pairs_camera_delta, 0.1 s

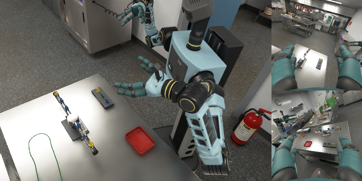R -25 -384 1118, -40 78 -48, -82 -7 57, 112, tips 19 -66 131, 19 66 131, -19 66 131, -19 -66 131. L -14 -51 687, -78 -32 53, 57 -70 42, 112, tips 19 66 131, 19 -66 131, -19 -66 131, -19 66 131. Base. Camera 1738, 6 -71 -70

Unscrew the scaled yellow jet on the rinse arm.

R: position x=+1 y=-1 z=+1 rotation rx=+0.0 ry=+0.0 rz=+0.0 | L: position x=+1 y=-2 z=+0 | base forward=+5 left=+2 turn_left=+1.8
